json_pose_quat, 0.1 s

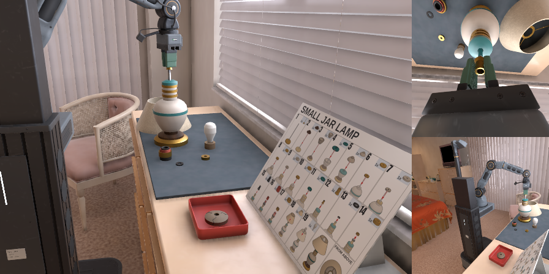R 240 -448 311, 0 0 -100, 93 37 0, 16. Base. Camera -1107 -350 498, 93 -16 -33, -17 -99 0
{"arm": {"position": [0.240, -0.448, 0.311], "rotation": [0.001, 0.562, 0.827, 0.000], "gripper": 0.016}, "base": [0.000, 0.000, 0.000]}

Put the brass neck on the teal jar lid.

{"arm": {"position": [0.240, -0.447, 0.306], "gripper": 0.012}}
